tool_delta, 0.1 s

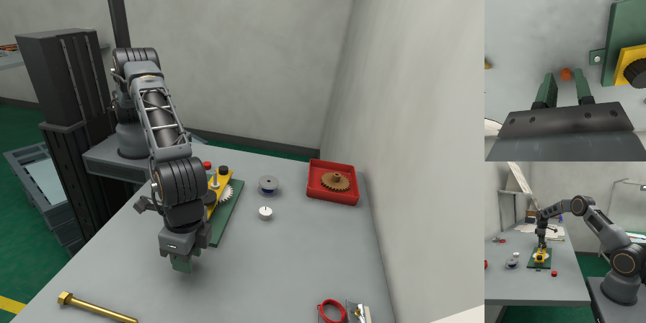R -87 448 350, -1 100 0, 26 0 97, 32. Base. Camera 482, 3 53 85, 100 -5 0

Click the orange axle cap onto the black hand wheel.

R500501511500500500500 B500500500
